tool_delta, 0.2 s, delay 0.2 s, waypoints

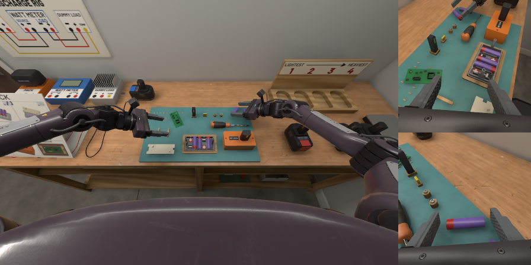R 205 601 523, -70 53 48, 57 0 82, 79. L -153 508 347, 74 62 27, 35 0 -94, 73. Base. Head 0 58. Camera 1529, 0 85 53, 100 0 0

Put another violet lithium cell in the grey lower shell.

R494499506500500500500 L500500500 B500500500 E499500
